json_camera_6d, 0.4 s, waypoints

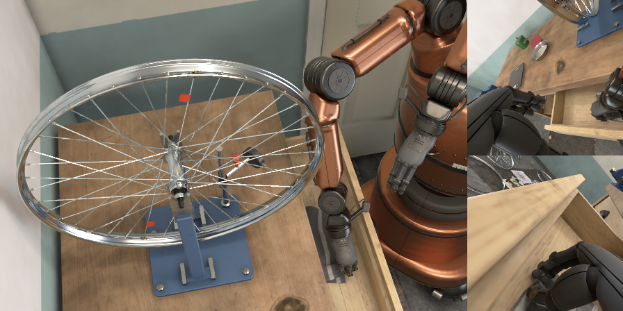R 303 288 1606, 14 54 83, 17 81 -56, 9, tips 13 28 104, 20 49 105, 6 50 105, -8 34 56. L 372 31 1343, 5 55 83, 57 -70 43, 81, tips 13 10 103, 18 -89 104, 3 -89 105, -11 -90 102. Camera 2245, -5 -55 -83
{"right": {"position": [0.303, 0.288, 1.606], "rotation": [0.975, -0.220, -0.018, 0.173, 0.812, -0.557], "gripper": 0.009, "thumb": [0.013, 0.028, 0.104], "index": [0.020, 0.049, 0.105], "middle": [0.006, 0.050, 0.105], "ring": [-0.008, 0.034, 0.056]}, "left": {"position": [0.372, 0.031, 1.343], "rotation": [-0.818, -0.458, 0.347, 0.573, -0.699, 0.429], "gripper": 0.081, "thumb": [0.013, 0.010, 0.103], "index": [0.018, -0.089, 0.104], "middle": [0.003, -0.089, 0.105], "ring": [-0.011, -0.090, 0.102]}}

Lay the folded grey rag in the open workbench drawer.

{"right": {"position": [0.303, 0.286, 1.610], "rotation": [0.975, -0.221, -0.018, 0.174, 0.813, -0.555], "gripper": 0.000, "thumb": [0.013, 0.034, 0.103], "index": [0.019, 0.043, 0.104], "middle": [0.005, 0.045, 0.104], "ring": [-0.008, 0.034, 0.056]}, "left": {"position": [0.372, 0.031, 1.343], "rotation": [-0.818, -0.458, 0.347, 0.573, -0.699, 0.429], "gripper": 0.081, "thumb": [0.013, 0.010, 0.103], "index": [0.018, -0.089, 0.104], "middle": [0.003, -0.089, 0.105], "ring": [-0.011, -0.090, 0.102]}}
